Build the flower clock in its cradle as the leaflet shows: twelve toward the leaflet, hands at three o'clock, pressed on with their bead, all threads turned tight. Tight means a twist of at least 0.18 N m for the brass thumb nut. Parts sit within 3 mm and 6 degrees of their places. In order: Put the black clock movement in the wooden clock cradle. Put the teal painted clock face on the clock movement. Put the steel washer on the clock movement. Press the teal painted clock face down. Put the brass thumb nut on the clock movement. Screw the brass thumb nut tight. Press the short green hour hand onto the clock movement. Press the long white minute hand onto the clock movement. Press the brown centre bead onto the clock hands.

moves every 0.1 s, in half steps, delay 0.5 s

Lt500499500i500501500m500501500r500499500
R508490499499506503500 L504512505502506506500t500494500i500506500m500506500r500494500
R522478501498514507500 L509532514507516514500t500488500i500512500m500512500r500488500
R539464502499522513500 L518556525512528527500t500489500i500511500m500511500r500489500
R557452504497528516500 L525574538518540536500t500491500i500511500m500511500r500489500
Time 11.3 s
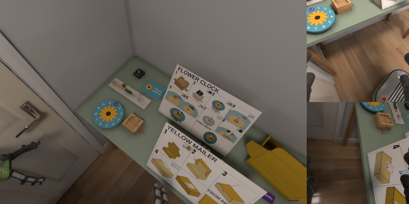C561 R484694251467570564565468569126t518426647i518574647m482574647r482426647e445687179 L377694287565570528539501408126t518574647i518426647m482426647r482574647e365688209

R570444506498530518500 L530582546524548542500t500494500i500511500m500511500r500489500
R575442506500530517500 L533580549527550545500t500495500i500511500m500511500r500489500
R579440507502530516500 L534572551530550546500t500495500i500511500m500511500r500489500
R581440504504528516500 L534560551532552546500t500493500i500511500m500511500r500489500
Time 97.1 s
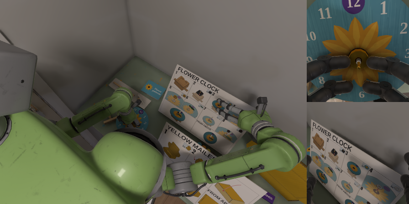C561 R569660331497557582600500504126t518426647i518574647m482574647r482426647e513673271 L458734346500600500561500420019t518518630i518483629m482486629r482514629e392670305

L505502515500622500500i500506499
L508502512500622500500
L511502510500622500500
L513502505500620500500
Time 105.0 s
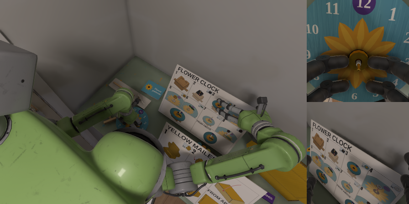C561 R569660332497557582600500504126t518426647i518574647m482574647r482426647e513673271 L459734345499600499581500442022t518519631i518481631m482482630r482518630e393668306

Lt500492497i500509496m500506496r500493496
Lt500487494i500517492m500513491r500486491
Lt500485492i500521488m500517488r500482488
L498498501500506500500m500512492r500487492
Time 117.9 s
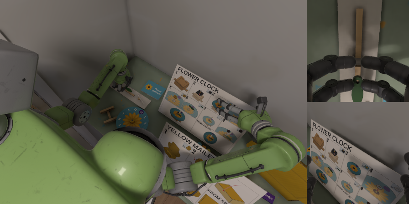C561 R569660332497557582600500504126t518426647i518574647m482574647r482426647e513673271 L445736403493600505559500580005t518511631i518490630m482487632r482513632e409682335

L521462407497504499500m500507496r500493496
L522466404r500493496
L522470404497502499500
L522482404497504497500m500508496r500492496
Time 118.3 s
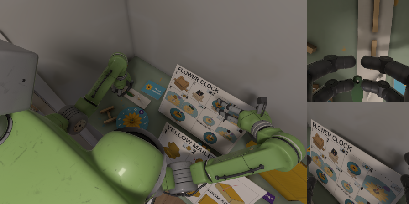C561 R569660331496557582600500504126t518426647i518574647m482574647r482426647e513673271 L449727387494600506561499579005t518511631i518490630m482488632r482513632e406682324

L520494409m500508495r500492495
L515514427497502499500
L512532448497502499500m500509495r500491495
L505540473
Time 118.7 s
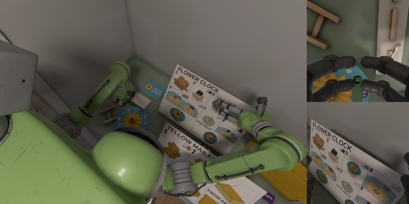C561 R569660332496557582600500504126t518426647i518574647m482574647r482426647e513673271 L454719367495600506562498578005t518511631i518490630m482487632r482513631e402679314

L499534489
L497518497m500510494r500490494
hold
hold
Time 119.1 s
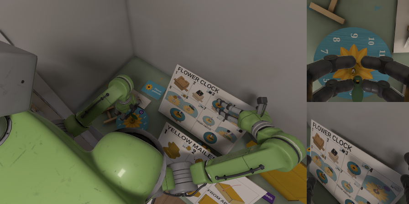C561 R569660331497557582600500504126t518426647i518574647m482574647r482426647e513673271 L458721352497600506564498577005t518511631i518490630m482487631r482513631e397679309

Lr500489494
Lm500511493
hold
L500502500r500488493
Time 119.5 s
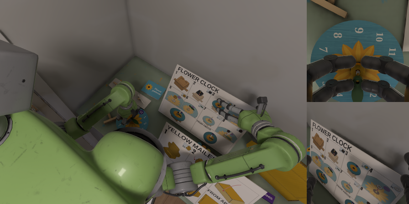C561 R569660332496557582600500504126t518426647i518574647m482574647r482426647e513673271 L458726351497600505564498577005t518511631i518490630m482487631r482513631e397681308

Lm500512493
L499504498500502500500
L497504497r500487493
L497506497
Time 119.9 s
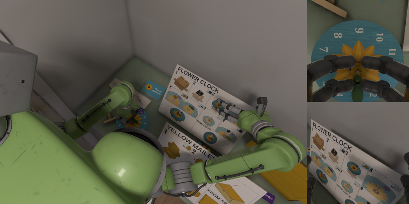C561 R569660332497557582600500504126t518426647i518574647m482574647r482426647e513673271 L458726351497600505564498577005t518511631i518490630m482488631r482513631e397681308

L497508499m500513492
L497510499r500486492
L497506499
L497508499m500514492
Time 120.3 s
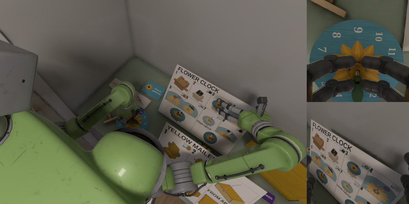C561 R569660332497557582600500504126t518426647i518574647m482574647r482426647e513673271 L459726351497600505565498576005t518511631i518490630m482488631r482513631e397681308

L497510499r500485492
L499510498r500485491
L499510498
L499512498m500515491r500484491
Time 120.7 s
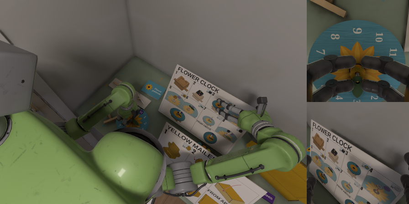C561 R569660332497557582600500504126t518426647i518574647m482574647r482426647e513673271 L459728351497600505565499576005t518511631i518490630m482488631r482513631e397682308

L497510499
L498510496r500484491
Lm500516491
L499498498r500483491
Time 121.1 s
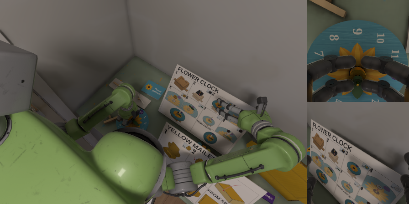C561 R569660332497557582600500504126t518426647i518574647m482574647r482426647e513673271 L459730351497600505565499576005t518511631i518490630m482488631r482513631e396683308

hold
Lm500517491r500483490
Lm500517490
Lm500518490r500483489
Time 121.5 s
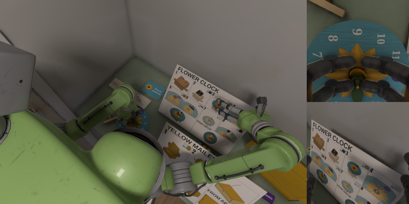C561 R569659331497557582600500504126t518426647i518574647m482574647r482426647e513673271 L459731351497600505565498576005t518511631i518490630m482487631r482513631e396683308

hold
L498502496r500482489
L498506496m500519489
L497510495500498500500r500482488
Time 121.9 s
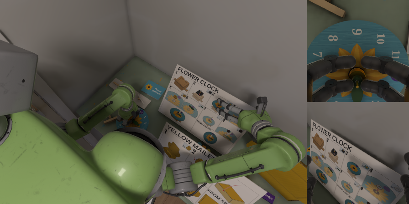C561 R569660332497557582600500504126t518426647i518574647m482574647r482426647e513673271 L459731351497600505565499576005t518511631i518490630m482487631r482512631e396683308

L497510495
hold
L499498498m500520489r500481488
hold
L499500498r500480488
Lm500520488
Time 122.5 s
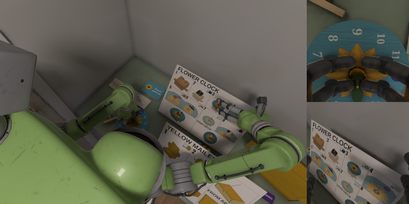C561 R569659332497557582600500504126t518426647i518574647m482574647r482426647e513673271 L459731351497600505564498577005t518511631i518490630m482487631r482512631e396683308

Lr500480487
hold
L498502496m500521487r500479486
L498504496
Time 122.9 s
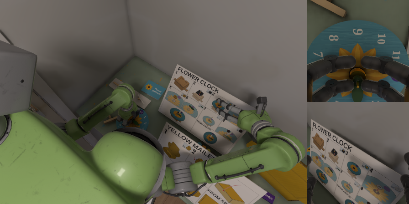C561 R569660332497557582600500504126t518426647i518574647m482574647r482426647e513673271 L458731351497600504564499577005t518511631i518490630m482488631r482513631e396683308

L498508496
L498510496r500478486
L498514496m500521487r500478486
L498516496m500522487
L498518496m500522487r500477486
L498522496m500522487r500477486
Lm500523487r500477486
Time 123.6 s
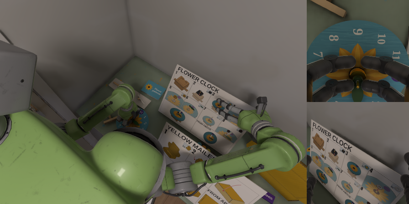C561 R569659332497557582600500504126t518426647i518574647m482574647r482426647e513673271 L458731351497600505564498577005t518511631i518490630m482488631r482513631e396683308

Lr500477486
L499516494
L499510494m500524487r500476486
L499506494m500524487
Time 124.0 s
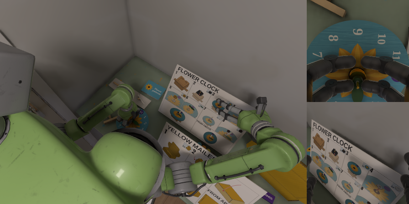C561 R568659331497557582600500504126t518426647i518574647m482574647r482426647e513673271 L458731351498600505564498577005t518511631i518490630m482487630r482513630e396683308

L499500494
L499496494m500525486
hold
L498500496r500475484
Lm500524484r500474483
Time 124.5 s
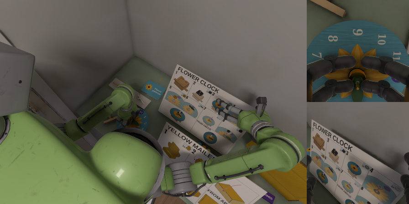C561 R568659332497557582600500504126t518426647i518574647m482574647r482426647e513673271 L458731351498600504564498577005t518511631i518490630m482487630r482513630e396683308

Lr500474482
Lm500524483
Lt500505500i500495501m500519485r500479483
L498504496t500508499i500492500m500515485r500482483
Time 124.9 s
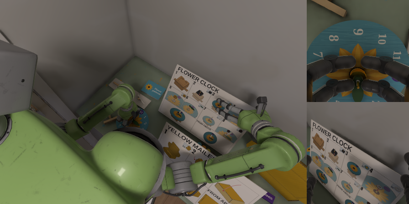C561 R569659332497557582600500504126t518426647i518574647m482574647r482426647e513673271 L458731351497600505564498577005t518511631i518490630m482488632r482513632e396683308

L498506496t500507499i500493500m500513485r500484483
L499506498t500503500m500512487r500485485
Lm500512489
L498500496m500512491r500486489
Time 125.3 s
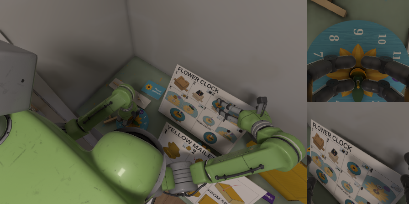C561 R569659332497557582600500504126t518426647i518574647m482574647r482426647e513673271 L458731351497600505564498577006t518511631i518489630m482488632r482513632e396683308

Lm500511492r500487490
Lm500510493r500488491
Lm500509494r500489493
Lm500509495r500490494
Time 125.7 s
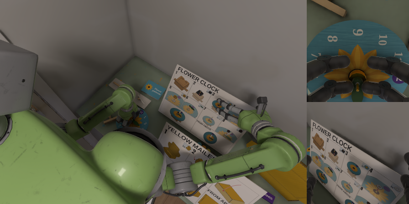C561 R569660332497557582600500504126t518426647i518574647m482574647r482426647e513673271 L459732351497600505564499577021t518518630i518482631m482487627r482513627e396683308

Lm500508496r500491495
Lm500507497r500492496
Lm500506498r500493497
Lm500505499r500493498
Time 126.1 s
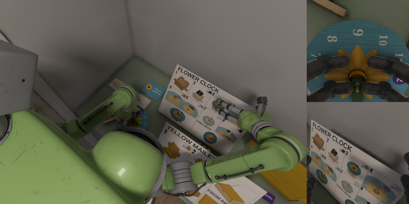C561 R569660332497557582600500504126t518426647i518574647m482574647r482426647e513673271 L459732351497600505564499577021t518518631i518482631m482486627r482513627e396683308

Lm500504499r500494498
Lm500503500r500495499
Lm500502500r500496499
L497498497m500500501r500497500
Lm500499501r500498500
Lm500498501r500499500
Lm500496502r500501500
